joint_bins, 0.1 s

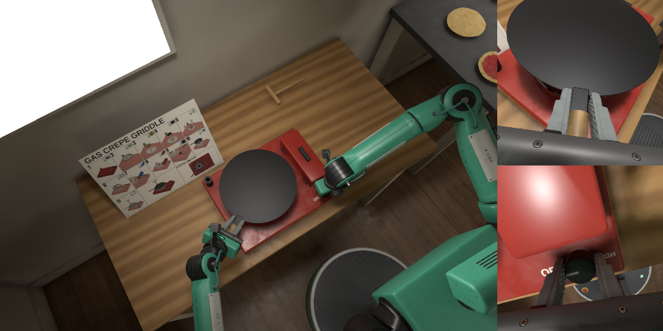R joints 111 11 -111 105 -75 68 -84, 485 46 74, 2 2 -100, -13 -99 -2, 35. L joints 113 88 -110 111 -49 51 -50, 539 377 176, 40 -71 -59, -87 -50 2, 22. Torso joints 599. Base. Camera 298 431 1280, 33 -16 -93, -53 -85 -4

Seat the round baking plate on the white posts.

128 128 128 128 128 128 128 58 128 128 128 128 128 128 128 0 128 128 128 128
